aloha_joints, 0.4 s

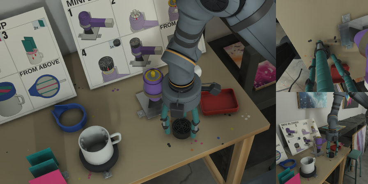R joints 24 -60 43 125 -3 14 -83, 450 115 27, 0 0 -100, 91 41 0, 70. Torso joints 799. Camera -66 371 938, 60 -16 -79, -38 -92 -9
[0.420, -1.046, 0.749, 2.177, -0.056, 0.251, -1.441, 0.55, 0.799]

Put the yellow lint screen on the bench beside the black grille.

[0.363, -0.963, 0.491, 2.158, -0.143, 0.580, -1.322, 0.18, 0.799]
